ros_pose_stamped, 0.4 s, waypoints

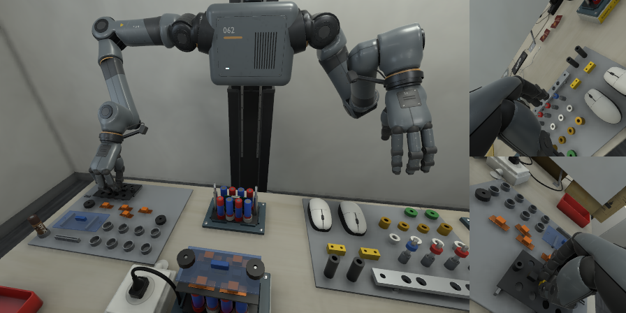R 419 -391 777, 0 0 -100, 100 -6 0, 0, tips 16 38 123, 24 55 124, 6 55 124, -13 40 63. L 435 348 947, -12 26 -96, -98 11 15, 96, tips 17 13 122, 29 -106 123, 6 -107 125, -18 -107 121. Base. Camera 885 38 1190, -85 -10 -52, -11 99 -2
right_pose: {position: {x: 0.4189, y: -0.3911, z: 0.7766}, orientation: {x: 0.728, y: 0.685, z: 0.002, w: 0.001}}
right_gripper: {position: 0.0001}
right_thumb: {thumb_x: 0.0156, thumb_y: 0.0382, thumb_z: 0.1230}
right_index: {index_x: 0.0242, index_y: 0.0547, index_z: 0.1243}
right_middle: {middle_x: 0.0056, middle_y: 0.0549, middle_z: 0.1235}
right_ring: {ring_x: -0.0132, ring_y: 0.0405, ring_z: 0.0625}
left_pose: {position: {x: 0.4345, y: 0.3479, z: 0.9468}, orientation: {x: -0.654, y: 0.742, z: 0.141, w: 0.041}}
left_gripper: {position: 0.0960}
left_thumb: {thumb_x: 0.0169, thumb_y: 0.0127, thumb_z: 0.1220}
left_index: {index_x: 0.0291, index_y: -0.1060, index_z: 0.1235}
left_middle: {middle_x: 0.0056, middle_y: -0.1069, middle_z: 0.1246}
left_ring: {ring_x: -0.0180, ring_y: -0.1070, ring_z: 0.1210}
base: {forward: 0.0000, left: 0.0000, turn_left: 0.000}

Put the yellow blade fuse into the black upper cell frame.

right_pose: {position: {x: 0.4215, y: -0.3928, z: 0.7746}, orientation: {x: 0.730, y: 0.683, z: 0.001, w: -0.003}}
right_gripper: {position: 0.0000}
right_thumb: {thumb_x: 0.0196, thumb_y: 0.0581, thumb_z: 0.1150}
right_index: {index_x: 0.0232, index_y: 0.0446, index_z: 0.1203}
right_middle: {middle_x: 0.0056, middle_y: 0.0469, middle_z: 0.1195}
right_ring: {ring_x: -0.0132, ring_y: 0.0415, ring_z: 0.0615}
left_pose: {position: {x: 0.4376, y: 0.3458, z: 0.9464}, orientation: {x: -0.653, y: 0.742, z: 0.143, w: 0.041}}
base: {forward: 0.0001, left: 0.0000, turn_left: 0.001}
